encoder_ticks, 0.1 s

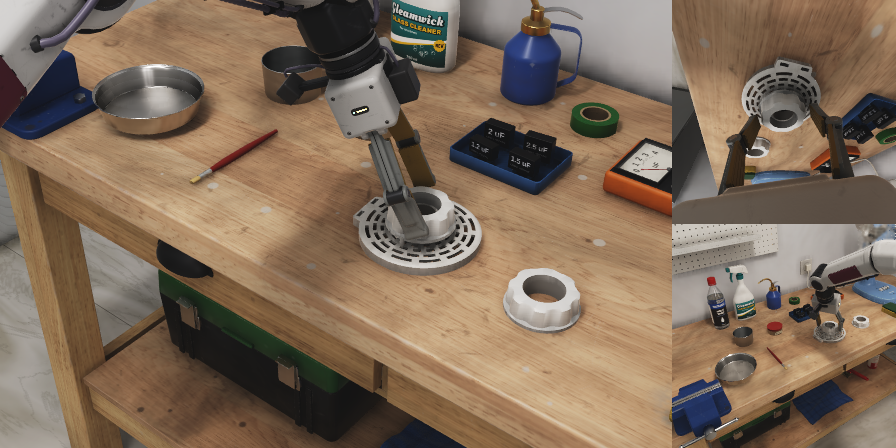R joints -6 58 61 -27 54 80, 738 -25 52, 20 -34 -92, 86 50 0, 86. Camera -15 -525 685, 62 51 -60, 63 -78 0
1979,2704,2745,1744,2663,2963,86

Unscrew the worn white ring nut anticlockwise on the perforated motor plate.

1979,2704,2744,1744,2664,2963,46
